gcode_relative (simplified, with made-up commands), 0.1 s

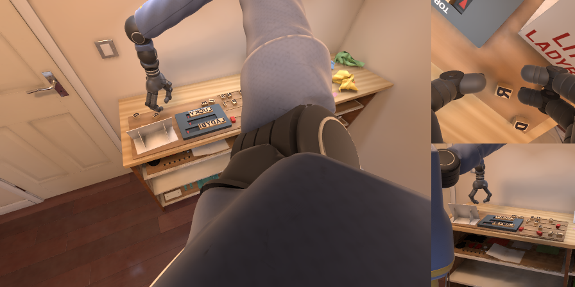R 707 -552 121, -1 0 -100, -7 100 0, 38, tips 0 -31 159, 15 29 160, -15 29 160. Base. Head -59 51. Camera 95 -74 709, 32 -53 -78, -86 -52 0

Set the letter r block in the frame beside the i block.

G91 G1 X20.8 Y3.8 Z-14.9 A0.2 B0.2 C-4.9 S38.3
